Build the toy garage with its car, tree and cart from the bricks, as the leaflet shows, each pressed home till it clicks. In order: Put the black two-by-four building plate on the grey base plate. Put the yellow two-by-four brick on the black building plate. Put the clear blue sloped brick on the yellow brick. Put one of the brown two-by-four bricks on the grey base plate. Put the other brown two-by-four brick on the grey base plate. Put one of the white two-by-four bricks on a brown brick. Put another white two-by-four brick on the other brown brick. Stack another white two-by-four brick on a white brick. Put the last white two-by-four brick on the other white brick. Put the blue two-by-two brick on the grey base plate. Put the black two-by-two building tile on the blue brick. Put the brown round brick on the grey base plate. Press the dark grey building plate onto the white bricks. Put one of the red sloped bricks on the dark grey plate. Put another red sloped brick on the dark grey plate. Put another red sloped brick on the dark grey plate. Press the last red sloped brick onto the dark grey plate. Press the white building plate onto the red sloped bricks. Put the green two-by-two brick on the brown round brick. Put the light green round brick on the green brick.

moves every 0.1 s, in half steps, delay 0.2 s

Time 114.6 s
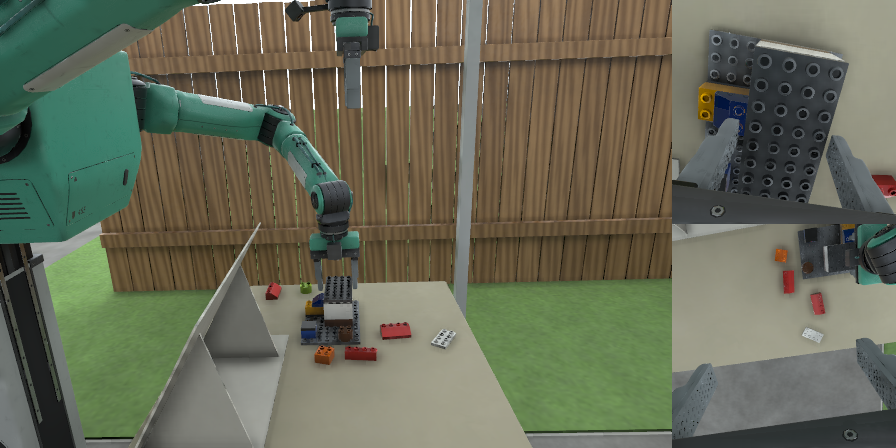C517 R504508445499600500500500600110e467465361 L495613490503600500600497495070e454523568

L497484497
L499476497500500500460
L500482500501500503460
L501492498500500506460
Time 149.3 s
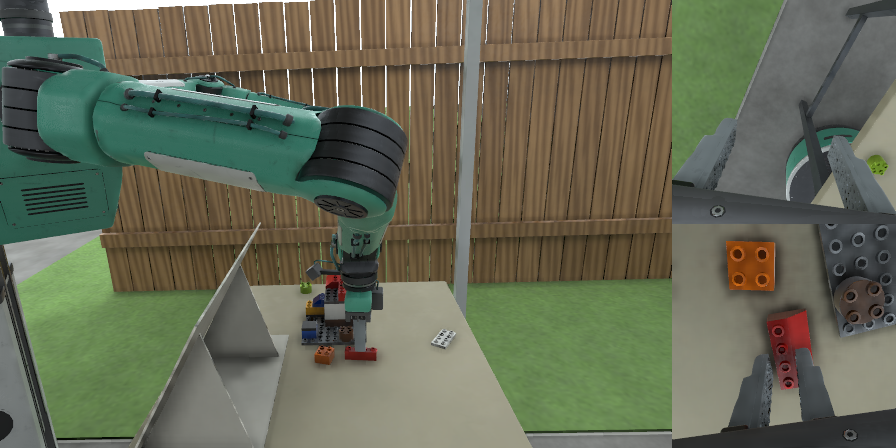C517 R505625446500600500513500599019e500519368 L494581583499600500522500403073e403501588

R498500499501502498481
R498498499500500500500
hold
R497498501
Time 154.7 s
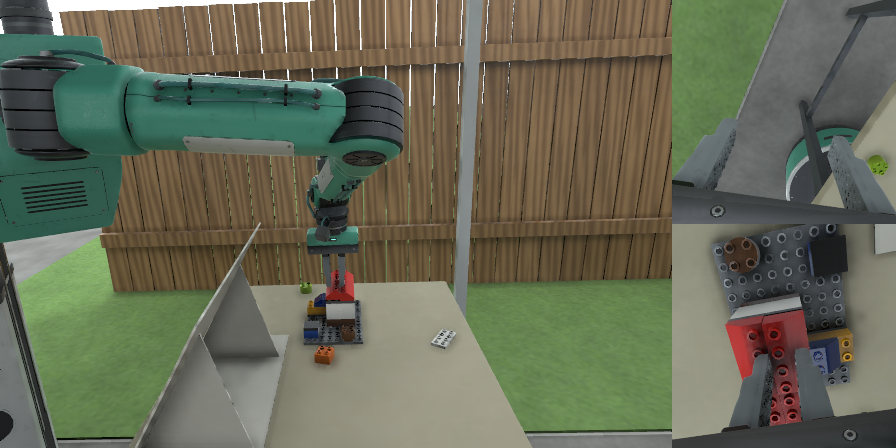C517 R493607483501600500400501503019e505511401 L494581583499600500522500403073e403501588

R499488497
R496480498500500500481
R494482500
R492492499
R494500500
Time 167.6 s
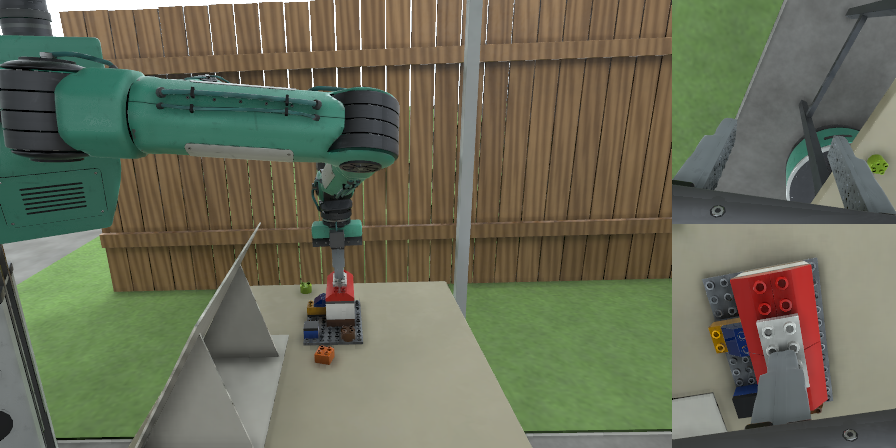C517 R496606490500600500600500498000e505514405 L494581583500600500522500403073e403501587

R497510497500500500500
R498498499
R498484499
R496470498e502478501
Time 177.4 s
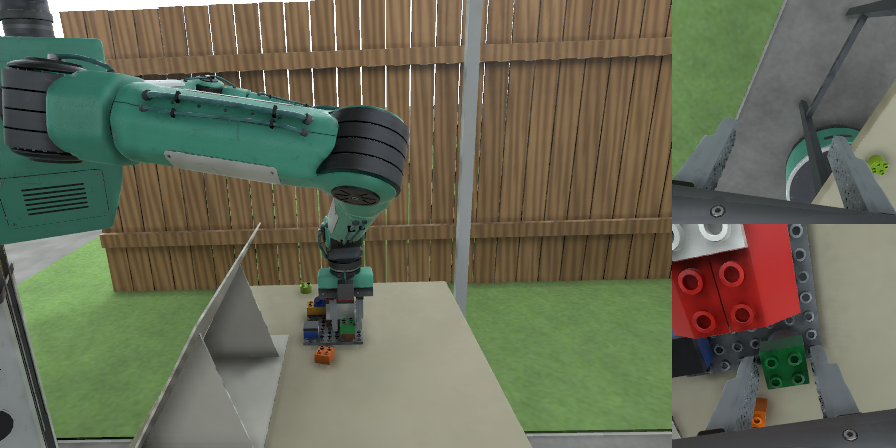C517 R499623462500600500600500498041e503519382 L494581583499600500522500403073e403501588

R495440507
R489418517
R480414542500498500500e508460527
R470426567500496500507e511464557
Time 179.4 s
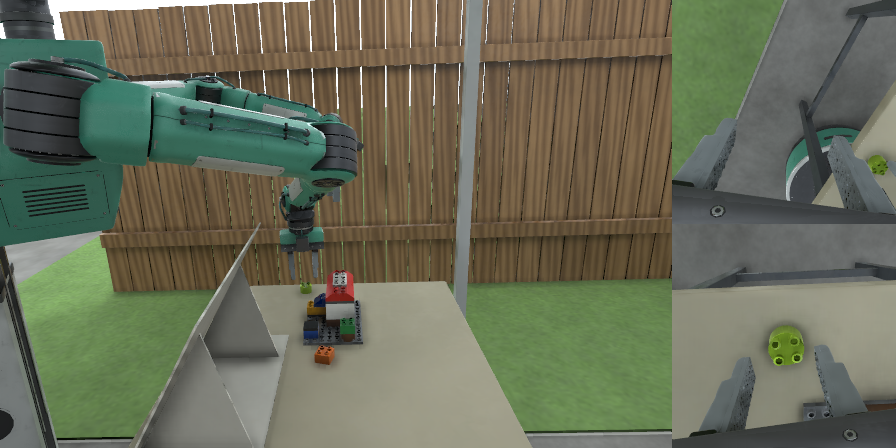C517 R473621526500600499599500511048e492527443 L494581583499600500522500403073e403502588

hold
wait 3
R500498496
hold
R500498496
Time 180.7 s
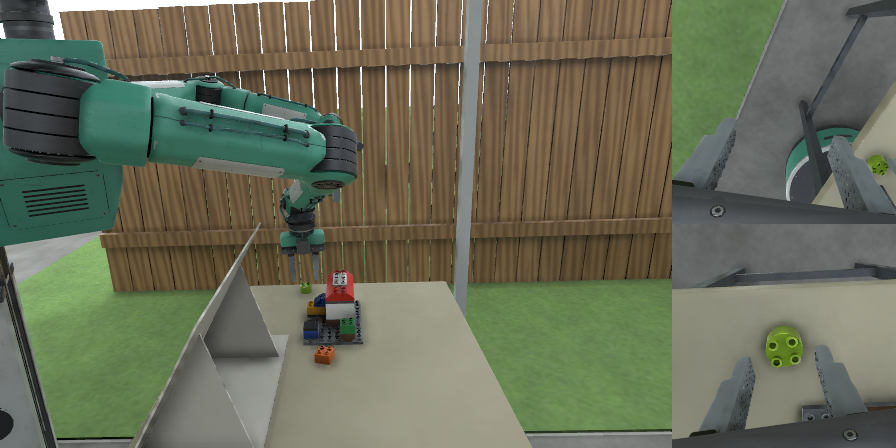C517 R473622525500600500599500511048e492528443 L494581583499600500522500403073e403502588

R499518497
R499510497500500500460
R499504497500500500460
R499500497500500500460
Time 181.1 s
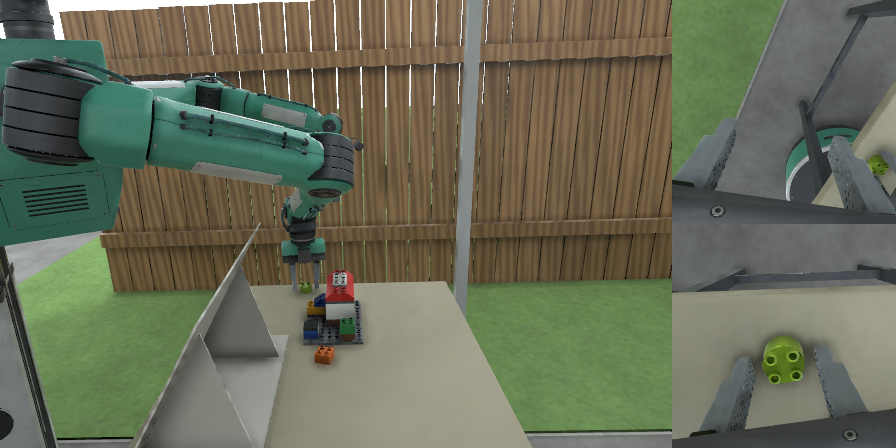C517 R473629525500600500599500512048e491532444 L494581583499600500522500403073e403502588

hold
R499496497
R499484497
R501466498
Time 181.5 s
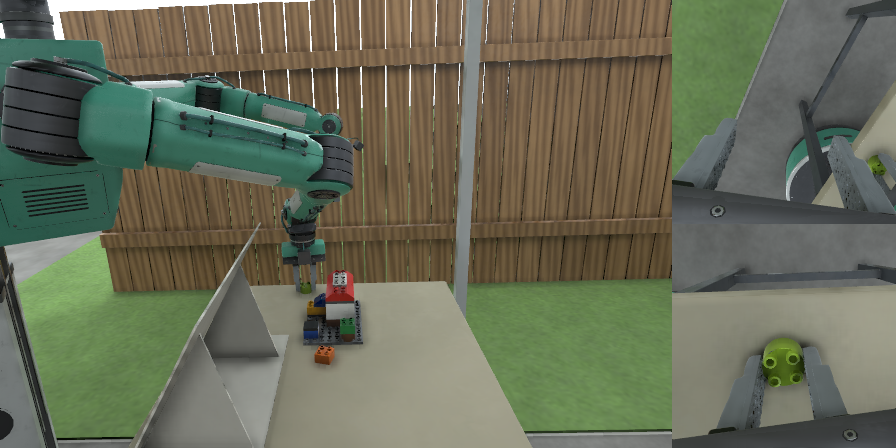C517 R473629525500600500599500512030e490532444 L494581583499600500522500403073e403502588

R500438494
R504414486
R510406472500502500500
R517412455500504500500e531440452
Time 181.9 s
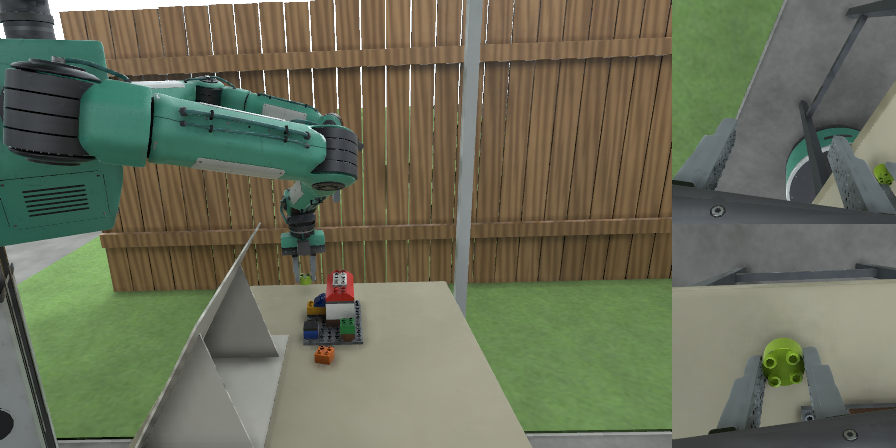C517 R474617524500600500599500512030e494525441 L494581583499600500522500403073e403502588

R526428433500504500500
R533442416500506500500
R541462396499506502500
R547474383499508502500
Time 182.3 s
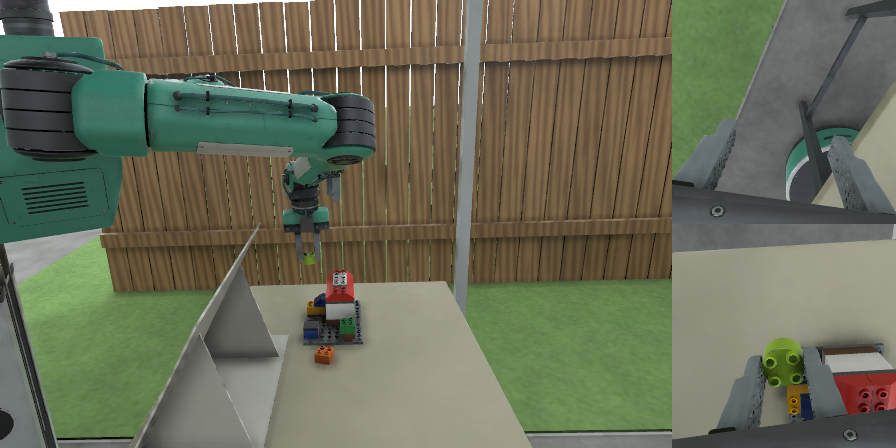C517 R478603514501600500600499509030e499515432 L494581583500600500522500403073e403501588

R551488374500508500500
R551498374498508499500e512484377
R550510376498508499500e503492384
R547522383498508499500e496500390
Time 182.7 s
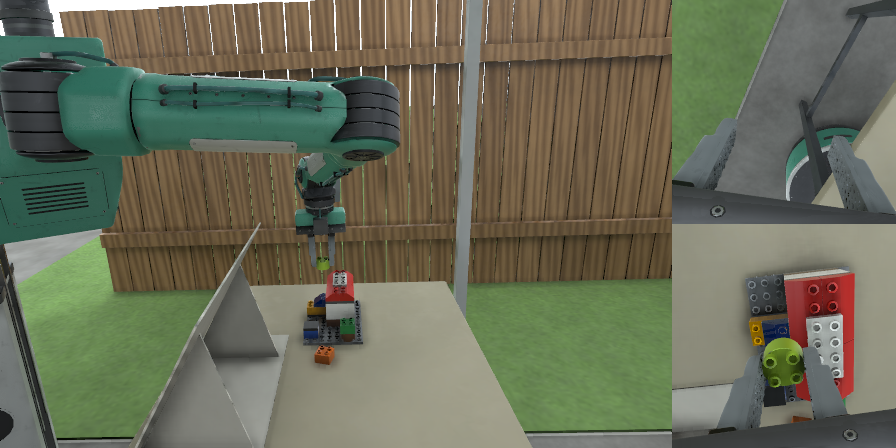C517 R488599490500600501600500504030e505510408 L494581583499600500522500403073e403501588

R541538398500506500500e491512412
R531550420499504502500e491520440
R519554449e493524469
R508552475498502499500
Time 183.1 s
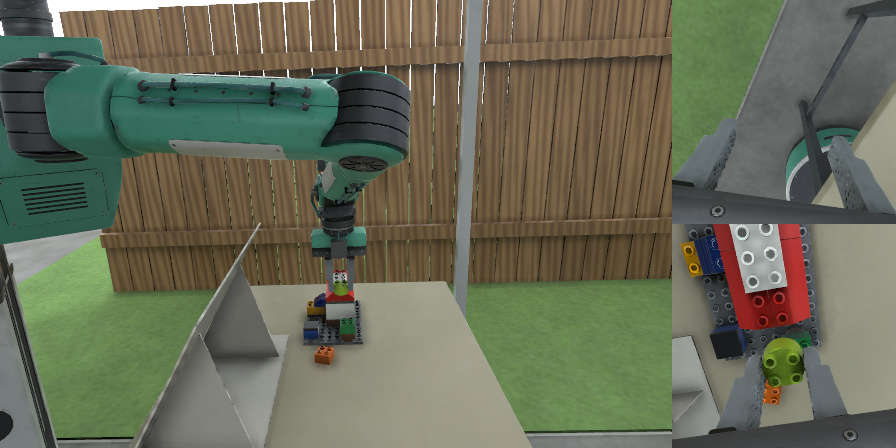C517 R498606465500600500600500498030e504511381 L494581583499600500522500403073e403501588

R501536492
R498520499
R497506501
hold
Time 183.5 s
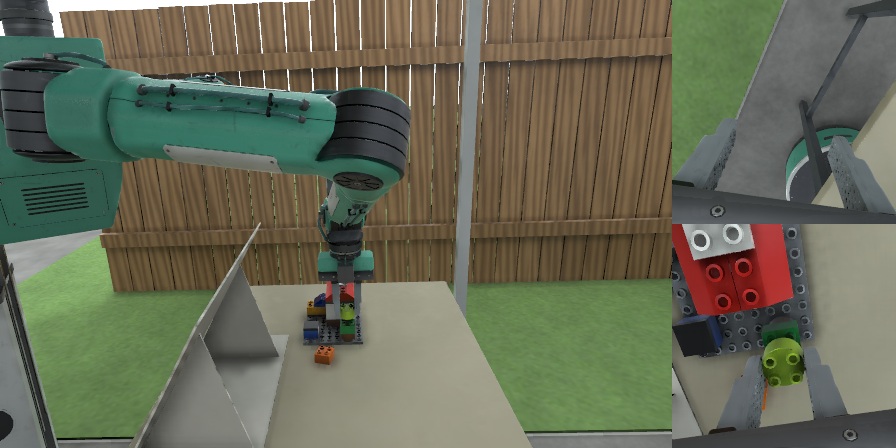C517 R500614462500600500600500497030e504514380 L494581583499600500522500403073e403501588

R498498499
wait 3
R497498501
hold
R497498501
hold
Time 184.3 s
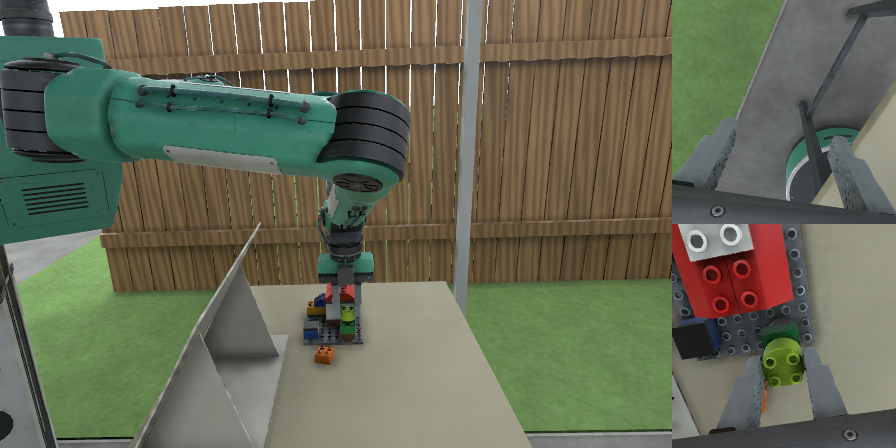C517 R499615462500600500600500497030e504515381 L494581583499600500522500403073e403501588

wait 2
R498502499
R496506498
R496510498
R498510499
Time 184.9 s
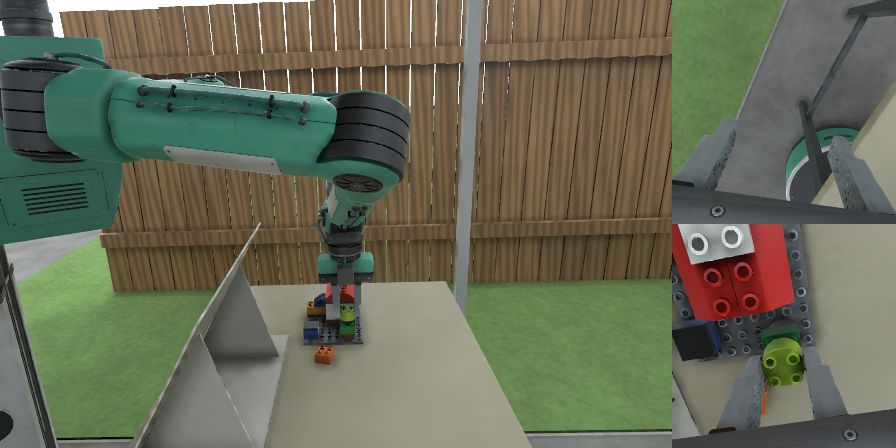C517 R499615462500600500600500497030e504515381 L494581583499600500522500403073e403501588

R499502497
R499496497
R499502497
R498508499
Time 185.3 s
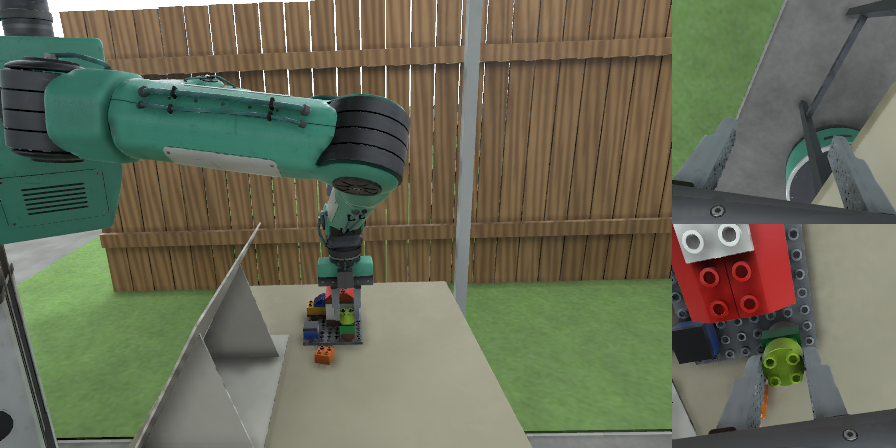C517 R499617462500600500600500497030e504516381 L494581583499600500522500403073e403501588

R498514499
R498516499
hold
hold
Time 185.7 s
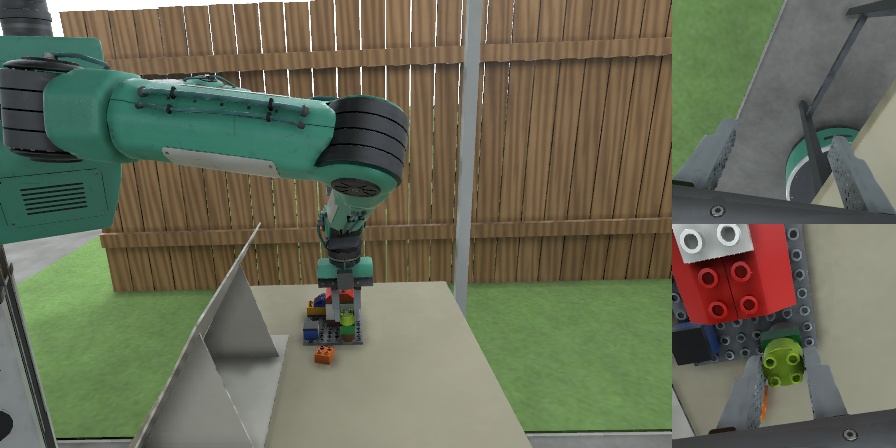C517 R499618462500600500600500497031e504516381 L494581583500600500522500403073e403501588

R498506499
R498502499500500500510
R498500499
hold
hold
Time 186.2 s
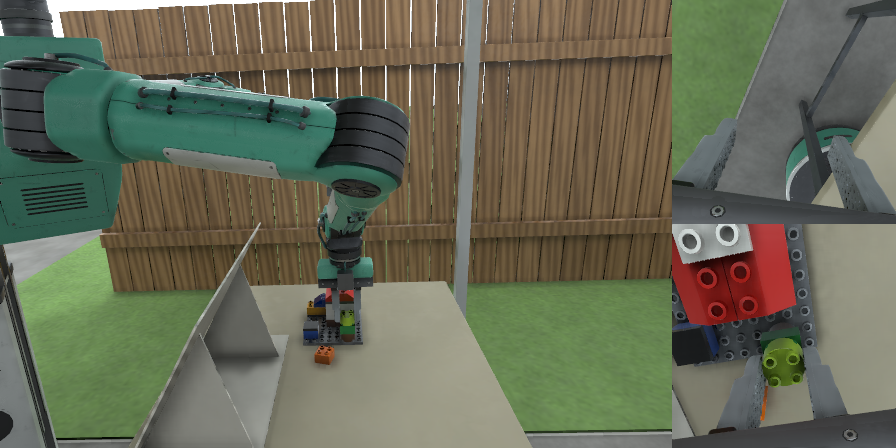C517 R499618462500600500600500497030e504517381 L494581583499600500522500403073e403501587

hold
hold
R498496499
R498484499
R496468498
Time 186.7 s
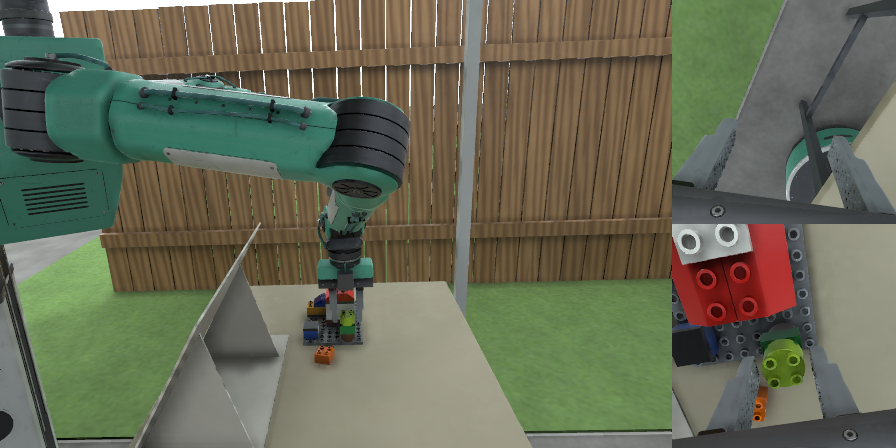C517 R499618462500600500600500497040e504517381 L494581583499600500522500403073e403501588

R491442490
R484422476e497458466
R474408454e490450442
R462404434500500500540e481448421
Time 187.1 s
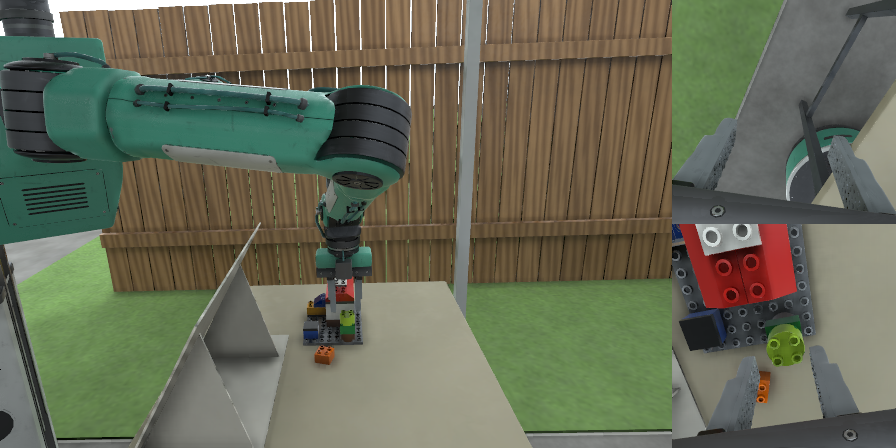C517 R498609460500600500600500497040e503514379 L494581583499600500522500403073e403501588

R453406420500500500540e470454407 Le506508496
R449410414500500500540e461460401
R449418414499500502540
R453428420499500502529
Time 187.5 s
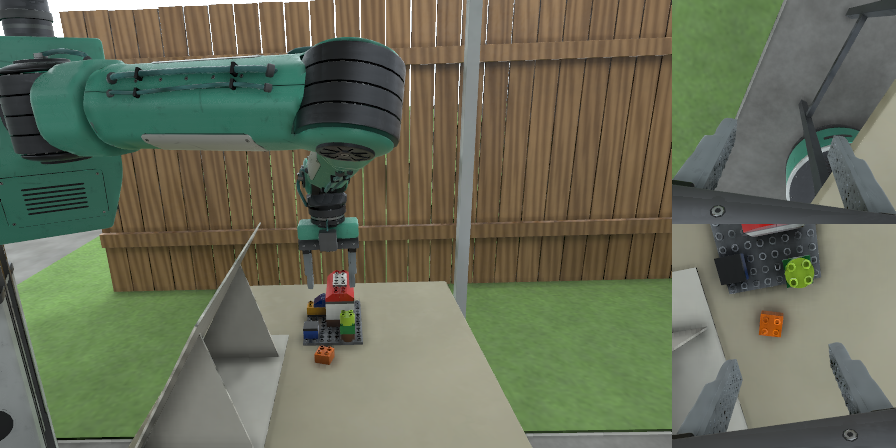C517 R489587444501600501600499498081e497501357 L494581583499600500522500403073e403502588

R462444434
R472460453
R483476473
R491486485
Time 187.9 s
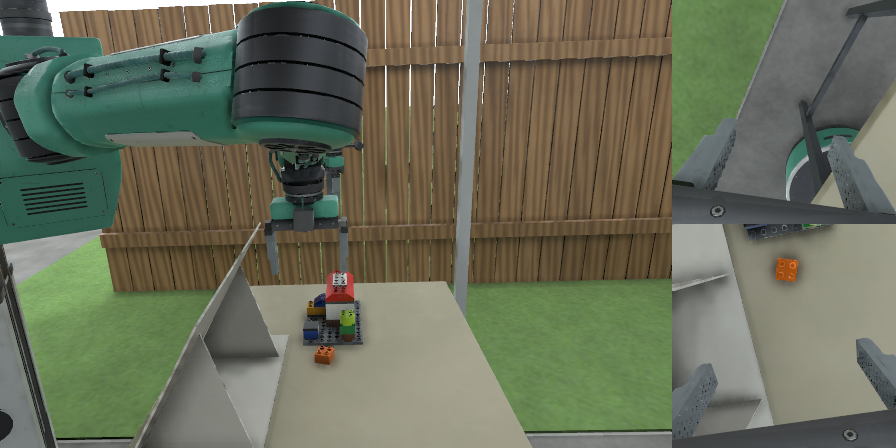C517 R481575431500600501600500498110e487498340 L494581583499600500522500403073e403502588

R496494494
hold
hold
hold
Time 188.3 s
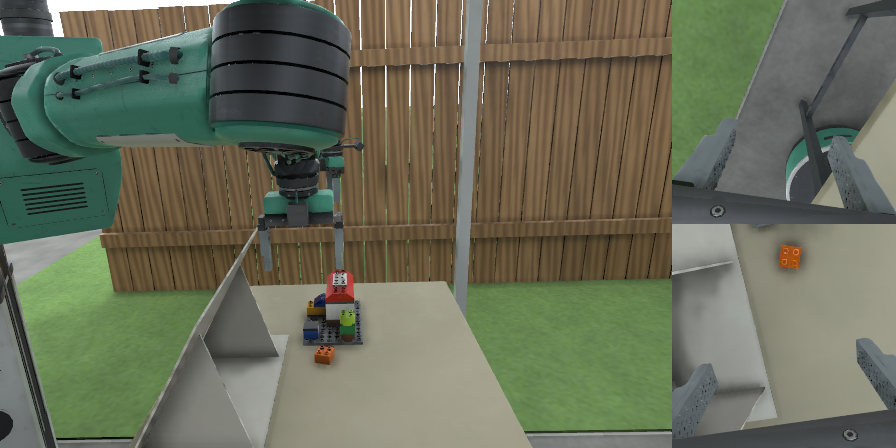C517 R481574429500600501600500498110e486498338 L494581583499600500522500403073e403502588

hold
hold
hold
hold
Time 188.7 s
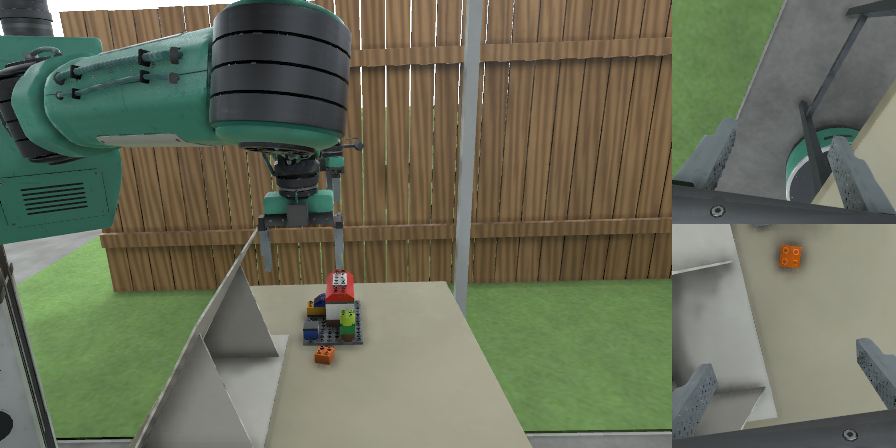C517 R481574429500600500600500498110e486498338 L494581583499600500522500403073e403502588

hold
hold
hold
hold
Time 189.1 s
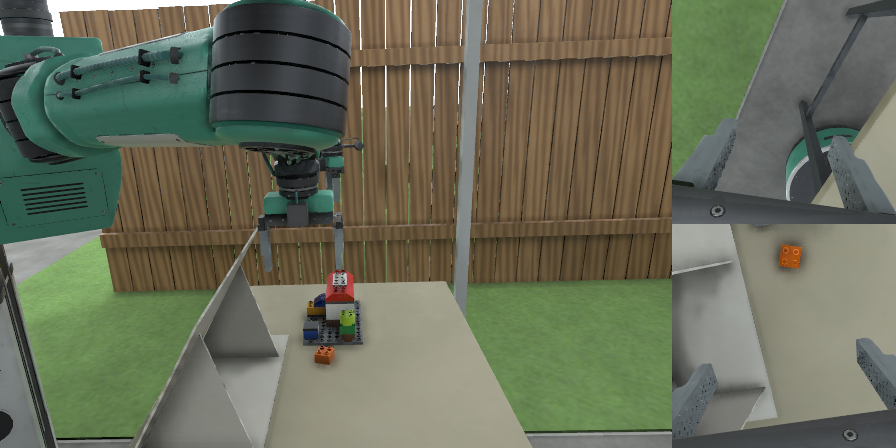C517 R481574429500600500600500498110e486498338 L494581583499600500522500403073e403502588

done
